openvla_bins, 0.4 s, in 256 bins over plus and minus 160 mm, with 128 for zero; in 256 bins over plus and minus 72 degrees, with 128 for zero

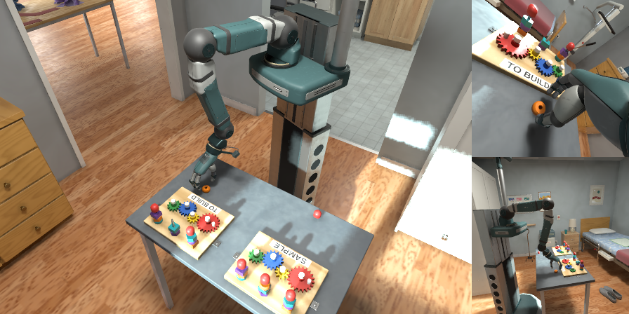R -122 104 1333, 2 74 67, -80 42 -44, 52, tips 15 14 124, 21 81 126, 4 81 125. Base. Camera 1020, -2 -74 -67

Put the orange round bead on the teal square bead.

127 144 142 128 128 128 101 128 131 128 128 124 128 128 124 128 128 128 128
